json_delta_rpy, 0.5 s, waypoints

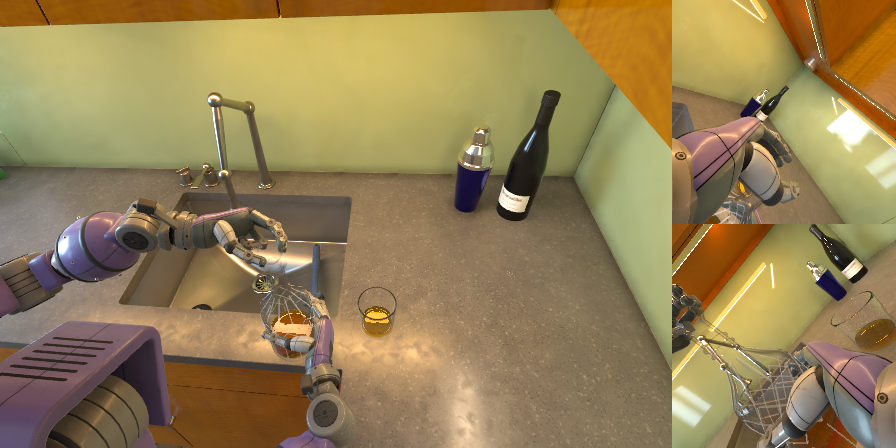R 346 -298 1014, 52 85 -9, 86 -52 1, 96, tips 17 -9 123, 22 106 124, 5 100 126, -11 101 122. L 345 -299 1212, -52 -82 -23, -85 53 3, 29, tips 17 -23 124, 24 -67 126, 7 -69 125, -10 -43 56. Camera -63 -486 1690, 70 12 -70, 11 -99 -6

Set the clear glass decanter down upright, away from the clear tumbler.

{"right": {"position": {"x": -0.4, "y": 0.7, "z": -2.0}, "rotation": {"roll": -0.2, "pitch": 0.1, "yaw": 0.1}, "grip": 0.85, "thumb": {"thumb_x": -5.0, "thumb_y": 36.0, "thumb_z": 0.0}, "index": {"index_x": -1.1, "index_y": -34.2, "index_z": 4.8}, "middle": {"middle_x": -0.1, "middle_y": -21.3, "middle_z": -0.9}, "ring": {"ring_x": 0.4, "ring_y": -9.1, "ring_z": 1.1}}, "left": {"position": {"x": 0.9, "y": 0.7, "z": 1.2}, "rotation": {"roll": 0.6, "pitch": 0.1, "yaw": 0.0}, "grip": 0.35, "thumb": {"thumb_x": 0.4, "thumb_y": 2.8, "thumb_z": 0.2}, "index": {"index_x": 0.4, "index_y": -2.9, "index_z": 0.3}, "middle": {"middle_x": 0.2, "middle_y": -2.5, "middle_z": 0.3}, "ring": {"ring_x": 0.0, "ring_y": -0.1, "ring_z": 0.0}}}
